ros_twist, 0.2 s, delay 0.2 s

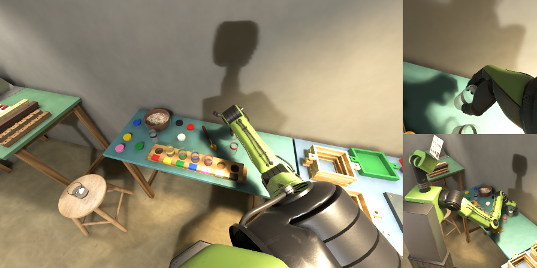R 507 -471 87, 0 0 -100, 36 -93 0, 33, tips 15 21 124, 24 69 125, 6 68 125, -10 40 61. Base. Head -30 49. Camera 118 -40 702, 57 -33 -75, -50 -87 0

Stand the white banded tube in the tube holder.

twist: {linear: {x: -0.114, y: 0.168, z: 0.121}, angular: {x: -0.04, y: 0.00, z: 0.21}}
gripper: {position: 0.018}
thumb: {thumb_x: 0.000, thumb_y: 0.000, thumb_z: 0.000}
index: {index_x: 0.000, index_y: 0.000, index_z: 0.000}
middle: {middle_x: 0.000, middle_y: 0.000, middle_z: 0.000}
ring: {ring_x: 0.000, ring_y: 0.000, ring_z: 0.000}
cmd_vel: {linear: {x: 0.000, y: 0.000}, angular: {z: 0.00}}
head: {pan: 0.00, tilt: 0.00}
